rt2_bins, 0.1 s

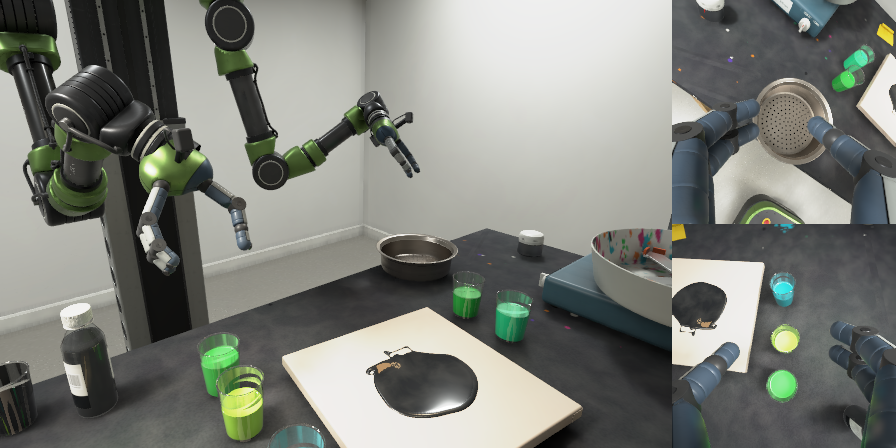R 678 -97 249, 64 4 -77, 6 -100 0, 79, tips 0 -49 146, 12 48 147, -12 48 147. L 430 529 239, 67 11 -73, 46 -84 29, 42, tips 0 30 146, 12 -29 147, -12 -29 147. Camera 1153 -252 436, -76 57 -31, 60 80 -1

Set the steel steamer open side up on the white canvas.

0 128 128 121 128 128 128 94 128 128 128 128 128 128 128 128 128 128 128 121 128 128 128 170 128 128 128 128 128 128 128 128 128
